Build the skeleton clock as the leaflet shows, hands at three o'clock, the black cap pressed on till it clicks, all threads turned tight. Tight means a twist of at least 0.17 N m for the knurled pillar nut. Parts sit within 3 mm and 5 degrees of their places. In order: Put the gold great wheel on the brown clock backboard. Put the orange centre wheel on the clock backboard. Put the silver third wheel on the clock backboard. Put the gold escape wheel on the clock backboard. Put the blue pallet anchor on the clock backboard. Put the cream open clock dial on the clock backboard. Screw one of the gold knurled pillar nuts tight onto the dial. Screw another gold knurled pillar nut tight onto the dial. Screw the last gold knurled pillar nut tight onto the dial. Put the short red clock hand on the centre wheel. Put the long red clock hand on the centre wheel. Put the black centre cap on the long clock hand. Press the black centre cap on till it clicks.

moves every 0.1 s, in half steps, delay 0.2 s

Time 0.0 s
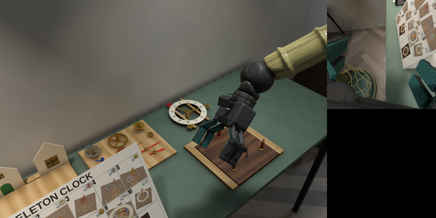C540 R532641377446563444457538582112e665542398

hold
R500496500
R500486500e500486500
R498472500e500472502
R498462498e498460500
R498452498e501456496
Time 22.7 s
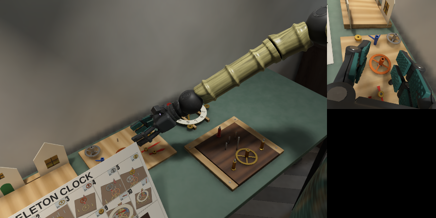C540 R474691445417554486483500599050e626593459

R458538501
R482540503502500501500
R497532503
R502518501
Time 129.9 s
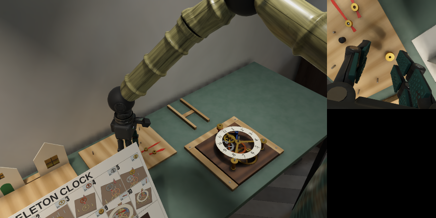C540 R468698432501600500478500402050e553555425

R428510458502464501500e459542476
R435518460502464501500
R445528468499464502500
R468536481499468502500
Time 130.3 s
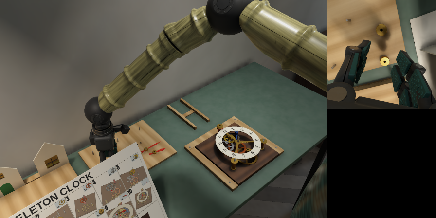C540 R449700421501600500509500400050e543564420

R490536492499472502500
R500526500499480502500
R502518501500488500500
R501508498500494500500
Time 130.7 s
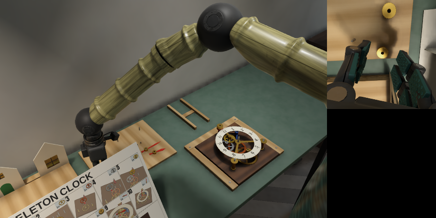C540 R443708418500600500532500405050e538574418

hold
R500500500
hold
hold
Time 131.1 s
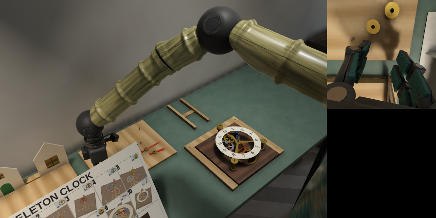C540 R443709418500600500536500407050e538576418

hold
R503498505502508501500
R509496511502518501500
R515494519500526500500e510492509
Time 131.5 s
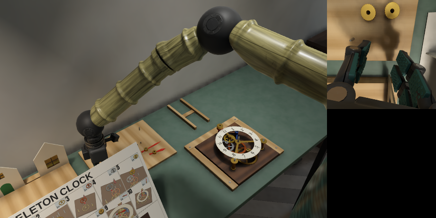C540 R444710418500600500535500406050e538576418

R517494525500532500500e515492513
R519496527500536500500e514486509
R519498525500538500500
R517498525500538500500
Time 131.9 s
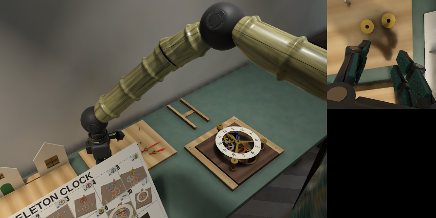C540 R447709422500600500514500401050e540574419

R514502521500536500500
R515504519500532500500
R512504516500528500500
R508502513500522500500
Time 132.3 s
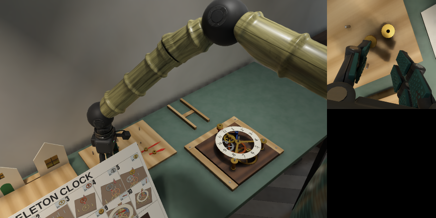C540 R450709427500600500486500401050e541571420

R504500506500514500500
R503500503
hold
hold
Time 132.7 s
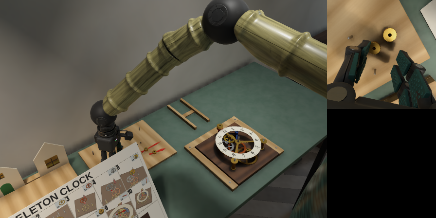C540 R452709430500600500472500404050e541570420

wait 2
R501498503500494500500
R504498506500488500500
R508498509500482500500
R509500511500478500500
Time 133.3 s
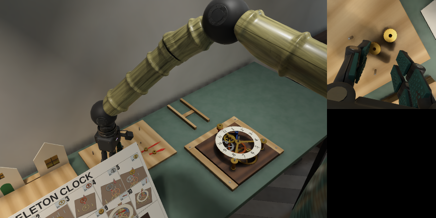C540 R452710430500600500473500404050e542570420

R508500509500478500500e518506516
R506498506500480500500
R506500508500486500500
R504500506500488500500
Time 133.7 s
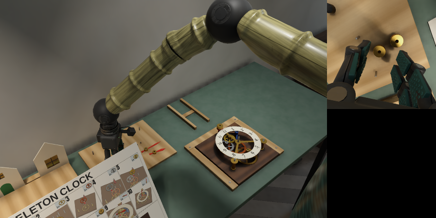C540 R454709432500600500489500401050e544571423

R502500501500472500500
R501500498500452500500
R501500498500428500500
R500500500500410500500e520522521
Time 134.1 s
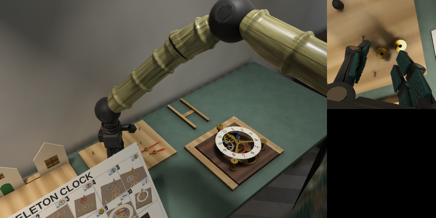C540 R455709434500600500504500400050e546572425

R498498499500402500500
R498500499500400500500e520528521
R500500500500398500500
R500500500500400500500
